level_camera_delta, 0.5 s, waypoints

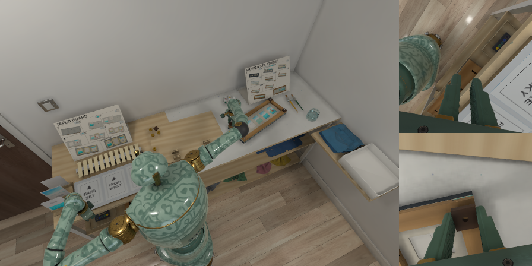R 224 1315 1017, 0 100 0, -61 0 79, 29. L -606 1236 329, -1 100 0, -74 0 67, 14. Base. Camera 1382, -1 82 58, 100 1 0

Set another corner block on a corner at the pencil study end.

R500508500500500500471 L499500500 B500500500
